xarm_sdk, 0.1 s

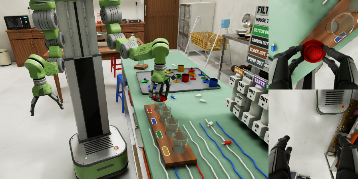R 357 -287 58, 0 0 -100, 0 100 0, 126, tips 18 -74 147, 18 74 147, -18 74 147, -18 -74 147. L 593 271 108, 0 0 -100, 47 -88 0, 54, tips 19 34 146, 18 -35 146, -18 -35 146, -18 36 146. Base. Camera 1391 -197 579, -84 34 -42, 39 92 -4
right.set_servo_cartesian([357.4, -287.0, 57.5, -180.0, 0.0, -180.0])
right.set_gripper_position(850)
right.move_thumb(18.4, -73.8, 146.7)
right.move_index(18.4, 73.6, 146.7)
right.move_middle(-18.4, 73.6, 146.7)
right.move_ring(-18.4, -73.6, 146.7)
left.set_servo_cartesian([593.0, 270.8, 108.3, -180.0, -0.1, 27.8])
left.set_gripper_position(362)
left.move_thumb(19.0, 34.3, 146.2)
left.move_index(18.4, -35.4, 146.3)
left.move_middle(-18.4, -34.8, 146.3)
left.move_ring(-18.4, 36.2, 146.5)
base.move(0.0, 0.0, 0.0)

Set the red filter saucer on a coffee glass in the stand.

right.set_servo_cartesian([357.8, -286.9, 57.4, -180.0, 0.0, -180.0])
left.set_servo_cartesian([593.2, 270.9, 109.5, -180.0, -0.2, 27.8])
left.set_gripper_position(345)
left.move_thumb(18.4, 38.3, 146.2)
left.move_index(18.4, -36.4, 146.3)
left.move_middle(-18.4, -36.8, 146.3)
left.move_ring(-18.4, 37.2, 146.5)
